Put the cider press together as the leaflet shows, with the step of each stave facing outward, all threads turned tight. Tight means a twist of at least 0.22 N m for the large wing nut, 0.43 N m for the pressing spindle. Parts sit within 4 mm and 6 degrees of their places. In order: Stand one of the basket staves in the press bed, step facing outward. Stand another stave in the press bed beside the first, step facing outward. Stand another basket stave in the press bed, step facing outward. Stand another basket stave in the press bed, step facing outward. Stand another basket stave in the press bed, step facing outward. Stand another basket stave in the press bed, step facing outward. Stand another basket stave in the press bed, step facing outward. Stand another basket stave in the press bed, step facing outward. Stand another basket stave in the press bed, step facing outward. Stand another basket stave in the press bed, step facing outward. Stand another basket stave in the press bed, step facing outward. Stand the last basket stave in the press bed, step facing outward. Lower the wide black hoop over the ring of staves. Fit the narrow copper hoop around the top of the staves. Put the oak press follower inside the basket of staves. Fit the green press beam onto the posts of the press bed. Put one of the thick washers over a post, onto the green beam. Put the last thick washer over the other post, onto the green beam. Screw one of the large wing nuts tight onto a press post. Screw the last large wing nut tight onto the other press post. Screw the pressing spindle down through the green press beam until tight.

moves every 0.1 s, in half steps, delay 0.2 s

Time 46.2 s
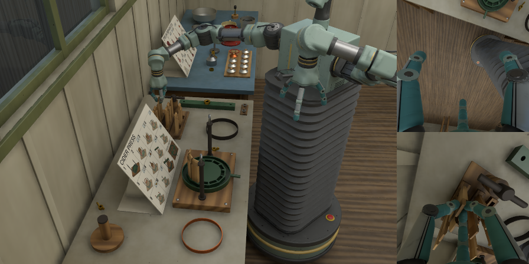C536 R443765688500600500598500482009t500485647i507505647m489507646e507687715 L582675528500600500439500579142t500582647i571459647m429459647e646633503

Rt500526484i475483477
hold
R503490500i476482477
R503462500t500524485i474483476
R503428500
R503392500
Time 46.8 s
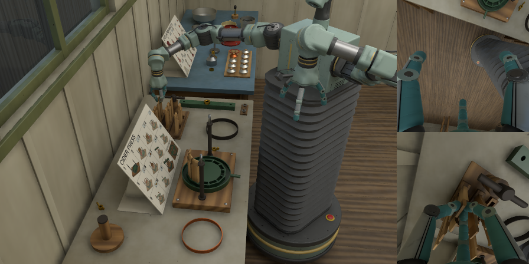C536 R443765688500600500598500482002t500488646i505505646m495505644e507687715 L582675528500600500439500579142t500582647i571459647m429459647e646633503

R504374498
R503364500
R505364496
R508368486501504498500
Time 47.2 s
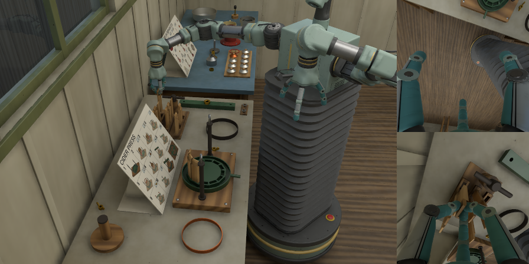C536 R443750688499600500598501482002t500487646i505505645m495505644e507681718 L582675528500600500439500579142t500582647i571459647m429459647e646633503

R516378467501510498500
R529408435501520498500
R541440404500530500500
R549472383500536500500
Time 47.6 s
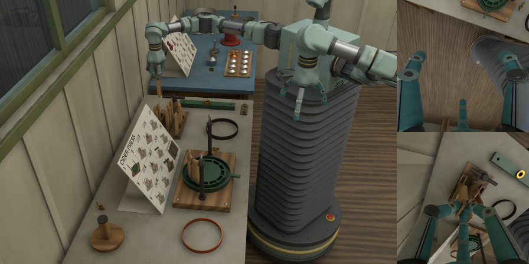C536 R444727686500600500598500480002t500487646i505505645m495505644e507673718 L583675528500600500439500579142t500582647i571459647m429459647e646633503

R551486375500538500500
R553494376501540498500
R553494376500540500500
R553494376498540499500
